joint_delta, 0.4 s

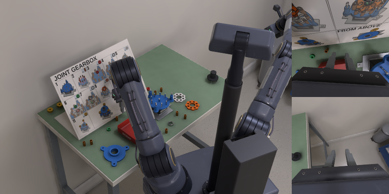R joints 46 40 7 37 15 68 -61, 581 -626 187, 63 12 -77, 18 -98 0, 30. L joints -18 33 -11 96 -17 55 26, 483 163 53, 0 0 -100, 13 -99 0, 27. Torso joints 460. Base. Camera -775 595 1282, 69 -29 -66, -39 -92 0

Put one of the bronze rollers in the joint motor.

R500501500499500500500500 L529478457521515480561500 B500500500
